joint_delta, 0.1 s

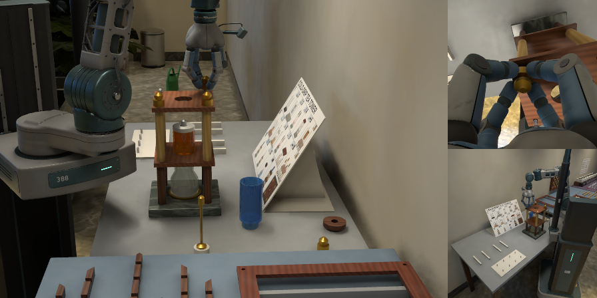R joints -25 -78 9 97 -1 75 -166, 126 421 1046, 0 0 -100, -1 -100 0, 21, tips 0 -19 156, 20 0 157, 0 20 156, -19 0 157. Torso joints 583. Base. Camera 1445 -501 1459, -75 56 -35, 60 80 0

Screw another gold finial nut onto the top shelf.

R501499503507500490530485t500510495i482501490m499484491r519500490 B500500500
